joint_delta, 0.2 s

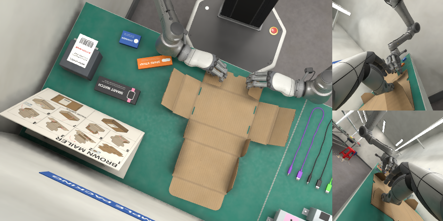R joints 0 32 -30 113 96 -48 -81, 410 -43 36, 19 63 -75, -2 77 64, 28, tips 15 29 134, 25 73 135, 6 74 135, -11 74 132. L joints -5 34 -20 117 103 -52 -83, 407 90 69, 22 -67 -71, -1 72 -69, 30, tips 15 -28 134, 25 -74 135, 6 -74 135, -11 -74 131. Torso joints 825. Base. Camera 788 -110 1414, -13 -5 -99, -34 94 0

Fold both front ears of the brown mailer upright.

R500496500489506497490524t496476501i500500500m500499500 L508487472479462511502501t500500500r500500500 B500500500
